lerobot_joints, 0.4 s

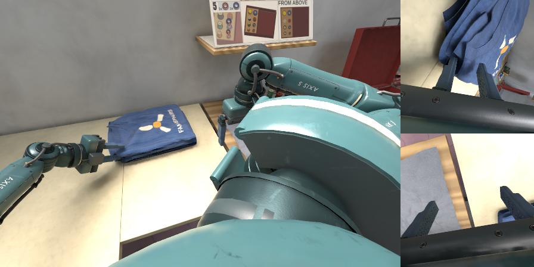R joints 103 125 -86 143 -83 105 -122, 172 -420 955, -1 -1 -100, 63 78 -1, 106. L joints 74 -13 -94 33 -49 47 20, 538 -227 839, -4 -79 -61, -3 -61 79, 35. Torso joints 343. Base. Head -56 42. Camera 76 -69 1278, 41 -62 -67, -83 -56 0
{"right_j1.pos": 103.1, "right_j2.pos": 124.7, "right_j3.pos": -85.8, "right_j4.pos": 143.1, "right_j5.pos": -82.6, "right_j6.pos": 105.4, "right_j7.pos": -122.2, "right_grip.pos": 96, "left_j1.pos": 74.1, "left_j2.pos": -13.0, "left_j3.pos": -93.8, "left_j4.pos": 33.3, "left_j5.pos": -48.5, "left_j6.pos": 47.0, "left_j7.pos": 19.7, "left_grip.pos": 32, "t1.pos": 343.4, "forward.pos": 0.0, "left.pos": 0.0, "turn_left.pos": 0.0, "pan.pos": -56.1, "tilt.pos": 42.1}

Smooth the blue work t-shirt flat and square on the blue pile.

{"right_j1.pos": 103.1, "right_j2.pos": 124.7, "right_j3.pos": -85.9, "right_j4.pos": 143.1, "right_j5.pos": -82.6, "right_j6.pos": 105.4, "right_j7.pos": -122.3, "right_grip.pos": 96, "left_j1.pos": 74.3, "left_j2.pos": -13.8, "left_j3.pos": -93.7, "left_j4.pos": 32.6, "left_j5.pos": -48.5, "left_j6.pos": 47.2, "left_j7.pos": 19.9, "left_grip.pos": 32, "t1.pos": 343.4, "forward.pos": 0.1, "left.pos": -0.1, "turn_left.pos": 0.0, "pan.pos": -56.0, "tilt.pos": 42.1}
